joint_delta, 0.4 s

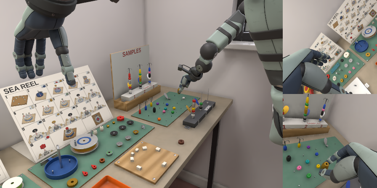R joints 134 18 34 115 58 17 63, 549 -220 921, 37 21 -90, 51 -86 1, 4, tips 12 27 105, 13 49 106, 6 38 54, -8 35 49. L joints 162 16 -65 68 -70 -44 5, 435 504 1197, -1 0 -100, -100 0 1, 81, tips 13 10 103, 18 -89 104, 3 -89 105, -11 -90 102. Torso joints 669. Base. Camera 107 697 1294, 56 -75 -36, -81 -59 -3

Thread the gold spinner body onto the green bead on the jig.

R627633449671527535479496t501509497i501491497m500500500r500500500 L500502502495500497503500 T499 B500500500
